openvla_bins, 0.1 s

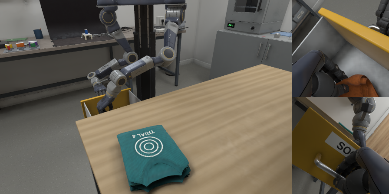R -243 35 1114, 33 94 -8, 36 -21 -91, 1, tips 15 40 124, 22 55 125, 4 56 125, -12 59 121, -27 57 109. L -212 103 986, 19 83 52, 96 -27 10, 4, tips 15 -32 126, 22 -51 126, 4 -51 127, -13 -48 122, -28 -49 110. Base. Camera 1255, -2 -87 -49

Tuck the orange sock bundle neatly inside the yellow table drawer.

128 128 128 128 128 128 0 128 128 128 128 128 128 128 128 128 128 128 128 128 128 128 129 127 128 128 128 128 0 128 128 128 128 128 128 128 128 128 128 128 128 128 128 128 128 128 128
